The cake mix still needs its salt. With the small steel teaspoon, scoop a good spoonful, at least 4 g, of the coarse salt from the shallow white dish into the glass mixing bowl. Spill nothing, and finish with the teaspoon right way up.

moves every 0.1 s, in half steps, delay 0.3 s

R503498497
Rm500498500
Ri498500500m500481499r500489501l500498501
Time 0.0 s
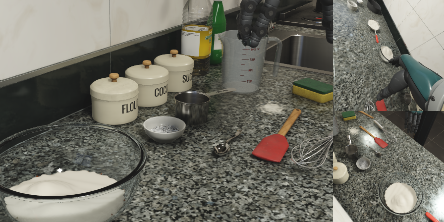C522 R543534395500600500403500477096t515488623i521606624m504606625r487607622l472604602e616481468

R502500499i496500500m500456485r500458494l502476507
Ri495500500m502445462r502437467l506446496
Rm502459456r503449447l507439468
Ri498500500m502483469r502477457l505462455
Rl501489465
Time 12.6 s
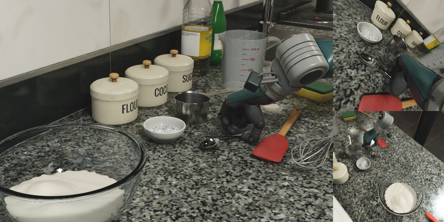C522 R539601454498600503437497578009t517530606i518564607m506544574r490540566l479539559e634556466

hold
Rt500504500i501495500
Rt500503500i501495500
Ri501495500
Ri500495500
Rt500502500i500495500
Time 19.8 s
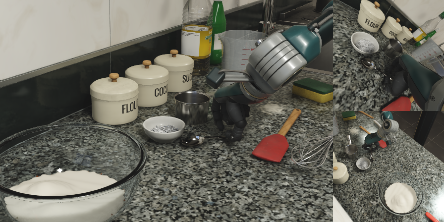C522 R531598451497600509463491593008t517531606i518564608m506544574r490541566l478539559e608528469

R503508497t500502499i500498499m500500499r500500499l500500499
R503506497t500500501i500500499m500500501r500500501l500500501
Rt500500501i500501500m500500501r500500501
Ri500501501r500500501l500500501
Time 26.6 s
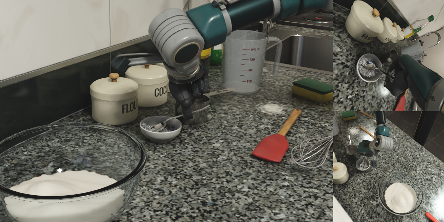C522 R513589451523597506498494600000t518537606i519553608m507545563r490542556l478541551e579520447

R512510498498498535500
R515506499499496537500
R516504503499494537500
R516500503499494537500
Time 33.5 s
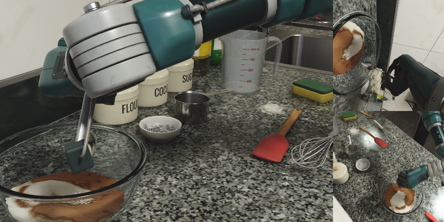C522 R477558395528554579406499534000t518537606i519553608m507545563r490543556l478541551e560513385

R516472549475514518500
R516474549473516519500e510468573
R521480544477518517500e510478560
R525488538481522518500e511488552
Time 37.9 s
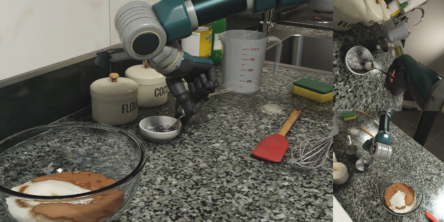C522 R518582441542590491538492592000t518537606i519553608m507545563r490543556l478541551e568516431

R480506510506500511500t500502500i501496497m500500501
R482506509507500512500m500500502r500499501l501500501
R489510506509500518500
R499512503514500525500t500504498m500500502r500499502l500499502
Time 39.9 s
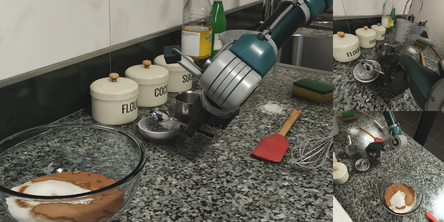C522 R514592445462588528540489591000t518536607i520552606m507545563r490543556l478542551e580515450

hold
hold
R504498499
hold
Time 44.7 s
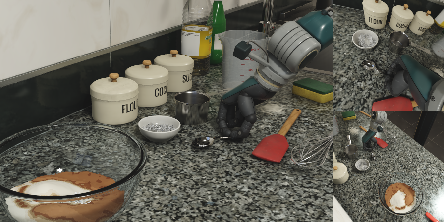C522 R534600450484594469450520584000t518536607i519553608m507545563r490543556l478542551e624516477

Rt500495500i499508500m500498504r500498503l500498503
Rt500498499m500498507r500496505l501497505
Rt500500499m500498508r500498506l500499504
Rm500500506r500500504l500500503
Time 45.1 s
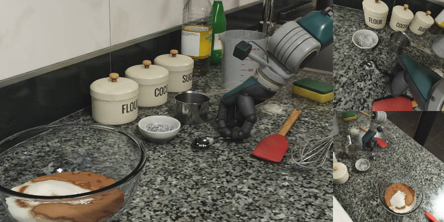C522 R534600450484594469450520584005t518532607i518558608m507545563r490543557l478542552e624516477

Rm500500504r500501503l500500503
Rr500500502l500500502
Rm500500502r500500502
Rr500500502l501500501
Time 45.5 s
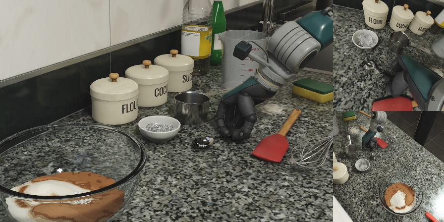C522 R534600450484594469450520584007t518531606i518563608m507543572r490541563l478540557e624516477

R503494497506500498500
R503488497513502495500
R503484497521504492500l500499501
R503482497528504490500
R506488498532504488500
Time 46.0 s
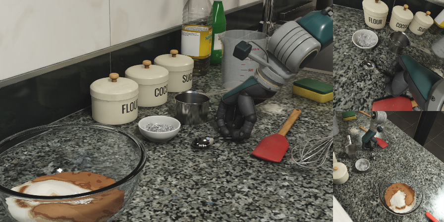C522 R534599451485594470450519584007t518531606i518563608m507543574r490541566l479540559e624516476

R508494499532504488500
R511498500527504488500
R509498501520504490500e468494488
R506498500511502496500e481494494
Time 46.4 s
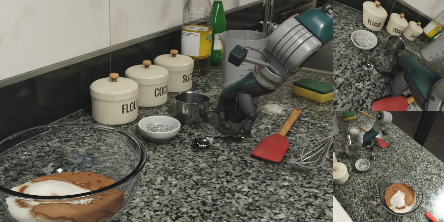C522 R535596451491599489453506588007t518531606i518563608m507543574r490541566l479539560e617516474

hold
hold
R502498499
hold
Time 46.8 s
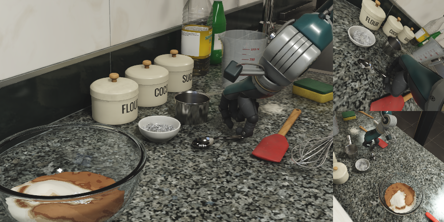C522 R537596452498600504456495590007t518531606i518563608m507543574r490541566l479539560e611515472

hold
hold
R501500497
hold
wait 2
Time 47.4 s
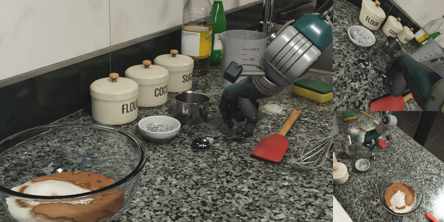C522 R537596452498600504456495589007t518531606i518563608m507543574r490541566l479539560e611515472

R502502499503500501500t500501500i500499500
R502508499505500502500t500504499i501497499m500500498r500500498l500500498
R502514499505498502500t500501500i500499500m499500500r500499500l500500499
R502516499
R502514499503500501500r500500501l501500501
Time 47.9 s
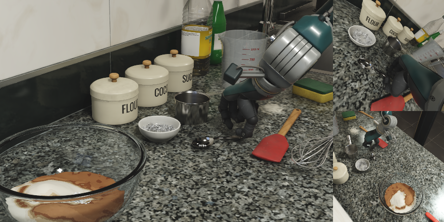C522 R536597452497600506456493589005t518532606i518562608m507543574r490541566l478539560e609515471

R502512499
R502506499
R502502499
hold
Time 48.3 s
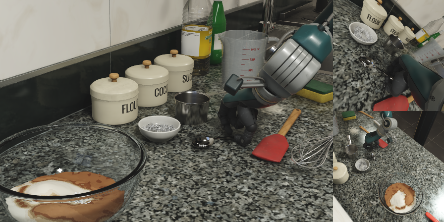C522 R536601452496600508455491589005t518532606i518562608m506543574r490540566l479539559e608515471

R502500499
hold
Rt500499501
Rt500499502
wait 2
R502500499t500504500i500495500
hold
Rt500504500
Ri500495500
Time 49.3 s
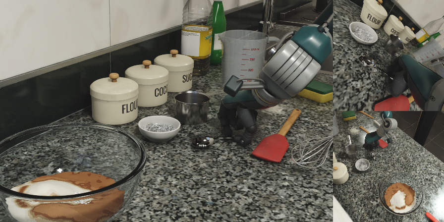C522 R536601452496600508455491589005t517532606i518562608m506543574r490540566l479539560e608516471

R504498499i500495500
Rt500502501i500497500
Rt500499499i500499498
Rt501502498i501497497m500501498r500500497l500500498
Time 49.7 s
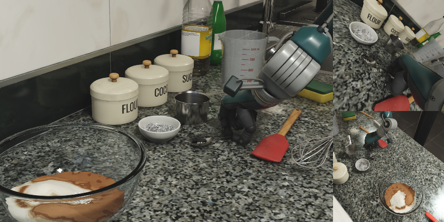C522 R536601452496600508455491589000t517536606i518557608m506543574r490540566l479539560e608516471

Rt501503497i501495497m501500497l500500497
Ri501496498m501500497r500500497
Rt500504498i501496498m500500497r500500497l501500497
Ri501496499m500500497r500500497
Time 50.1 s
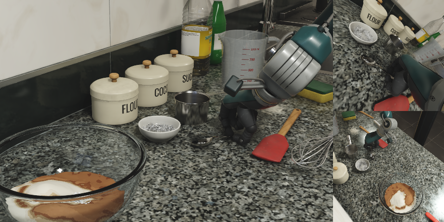C522 R536601452496600508455491589000t518536606i519555607m506543573r490540566l479539559e608516471

Rm500500497r500500497l501501498
Rm500500497r500500497l500500498
hold
Rt500503500i500497499m500500497r500501498l500501498
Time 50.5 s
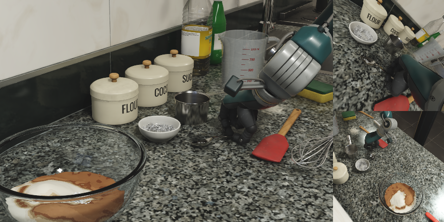C522 R536601452496600508455491589000t518537605i519554607m506543569r490540561l479539555e608516471

hold
Rm500501500r499502500l500501500
hold
hold
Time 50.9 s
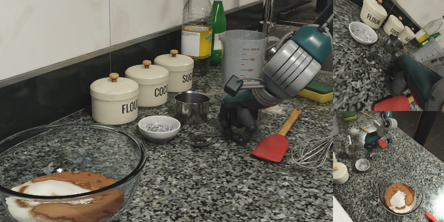C522 R536601452496600508455491589000t518537605i519554608m506543566r491540559l479540553e608515471

hold
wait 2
R502498499
R502494499
R502486499
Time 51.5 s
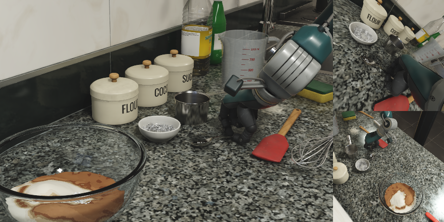C522 R536600452496600508455491589000t518537606i519554608m506544566r490542559l479541553e608515471

R504478499t501504498i501495498
R504470499
R503462497
R501456497
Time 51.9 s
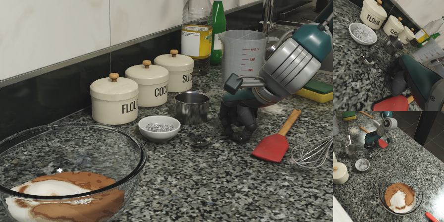C522 R536599452496600508455491589000t518537606i519554608m506544566r490542559l479541553e608515471

R502456499
R502464499
R501476497
R501488497
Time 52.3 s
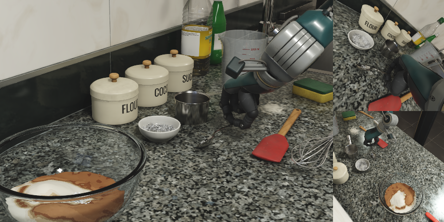C522 R536592452496600508455491589000t518538605i519553609m506544566r490542559l479541553e611515472

hold
hold
hold
hold
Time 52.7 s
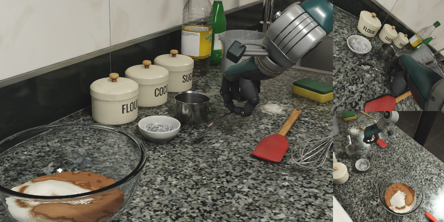C522 R536586452496600508455491589000t518538605i519553609m506544566r490542559l479541553e613514473

R502510499t500502500i500495497
R502522499
R504534499
R504540499
R504534499
R502524499
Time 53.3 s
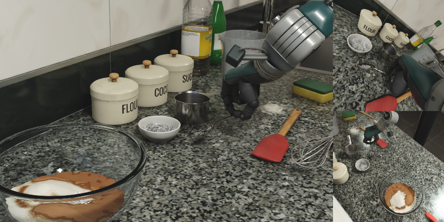C522 R536589452496600508455491589000t518538605i519553609m506544566r490542559l479541553e612514473

R504520499
R503518497
R503514497
R502510499
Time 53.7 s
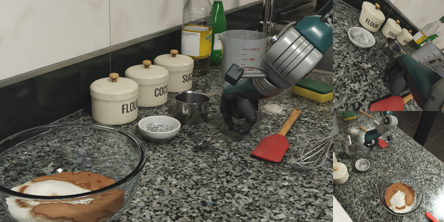C522 R536596452496600508455491589000t518538606i519553609m507544566r490542559l479541553e610515472

hold
hold
hold
Ri501496497
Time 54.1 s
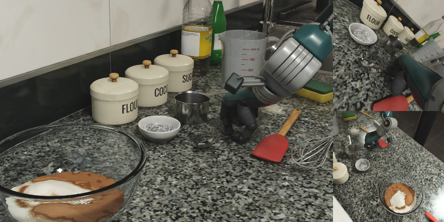C522 R536600452496600508455491589000t517537606i519553609m507544566r490542559l479541553e609516471

Rt500501500i500499499
Rt500499500i500501500
Ri500501500
Rt500498500i500502500
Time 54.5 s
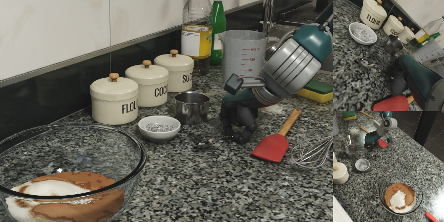C522 R536600452496600508455491589000t517537606i519553609m507544566r490542559l479541553e609516471

Rt500497500i499502500
Rt500494501i499506500m500500501r500500501l500500501
R501500497i499507499m500500502r500498503l500499502
Rt501498500m500501504r500499505l501498503
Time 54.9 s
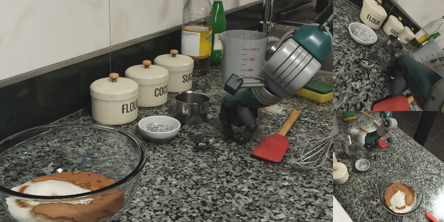C522 R536600452496600508455491589000t517536606i519555609m507544566r490542559l479541553e609516471

Ri500502499m500500506r500499505l501498503
R504498499r500501503l501499503
Rt500501500m500500502r500500502
Rm500500502r500500502
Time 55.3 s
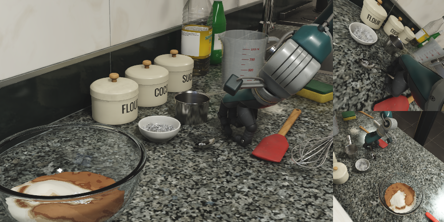C522 R536600452496600508455491589007t517531607i518562608m507544568r490540562l478539555e608516471

Rl500500501
hold
Rm500499501l500501501
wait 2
R502498499492496496500
R503498501485494493500
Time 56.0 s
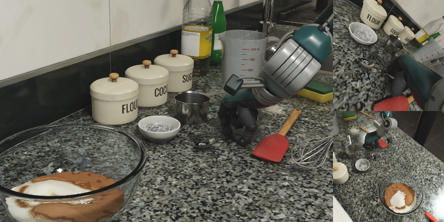C522 R536600452496600508455491589005t518532606i518562608m507544574r490540566l479539559e608516471

R503498501481492490500
R502498499482492492500
R500498500488496496500
hold
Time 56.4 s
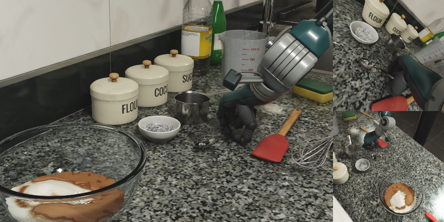C522 R536600452500600501452499588005t518532606i518562608m507543574r490540566l479539559e610516472

hold
hold
Rt500504500i501495500
R504498499
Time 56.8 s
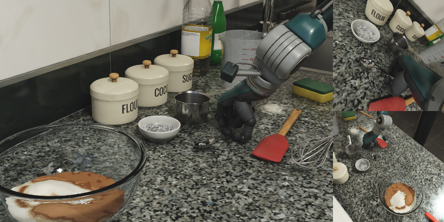C522 R536600452503600493450507586005t518532606i518562608m507543574r490540566l479539559e613515473

Rt500504500i500495500
Ri500495500
Ri500495500
Rt500501500i501495500
Rt500499499i500499499
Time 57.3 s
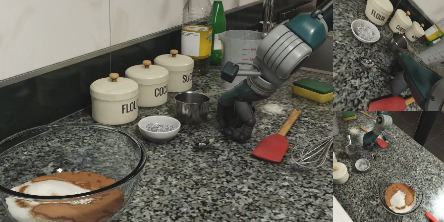C522 R536600452503600493450507586000t518536606i519558608m507543574r490540566l479539559e613515473

Rt501502498i501497497m500500498r500500498l500500498
Rm500500497r500500497
Rt501504498i501496498m500500497l501500497
Rt500504499m500500497r500500497
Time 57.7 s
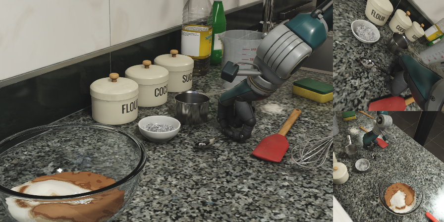C522 R536600452503600493450507586000t517536607i519554609m507543574r490540566l479539559e613515473

Rm500500497r500500497l501501498
Rm500500497l500501498
hold
Rm500501498r500501498l500500499
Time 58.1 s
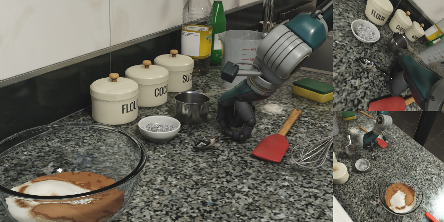C522 R536600452503600493450507586000t518536606i519554608m507543571r490540563l479539556e613515473

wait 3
R502500499
R502502499
hold
R504502499
hold
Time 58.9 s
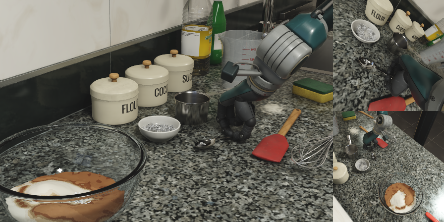C522 R536600452503600493450507586000t518536606i519554608m507544567r490541560l479540554e613515473

hold
hold
R504500499
R504496499
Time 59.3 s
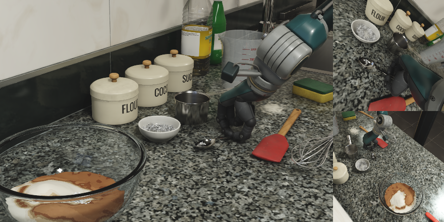C522 R536600452503600493450507586000t518536606i519554608m507544567r490541560l479540554e613516473

R502488499
R501478497
R503468497
R504462499
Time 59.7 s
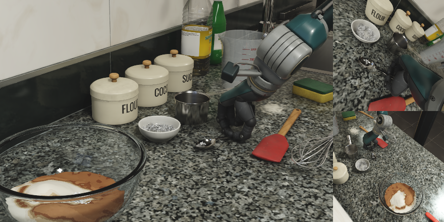C522 R536600452503600493450507586000t518536606i519554608m507544567r490541560l479540554e613516473

R502456499t501505498i500496499
R501456497m500500499r500501499l500501499
R501464497t501507496i500495498m500500498r500501498l500501498
R502476499
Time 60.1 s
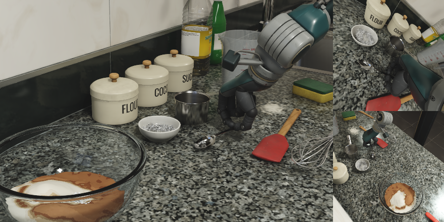C522 R536594452503600493450507586000t518536607i519553607m507544567r490541560l479540554e615515474

R502488499m500501497r500501498l500501498
hold
hold
hold
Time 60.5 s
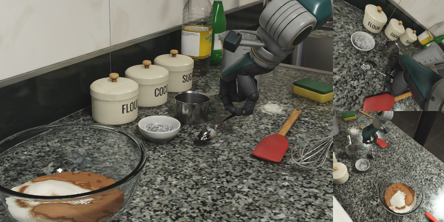C522 R536587452503600493450507586000t517536607i519553608m507544565r490542558l478541552e618515475

hold
R504506499495500504500
R504514499490500508500
R504522500484502514500
R504526500477502519500
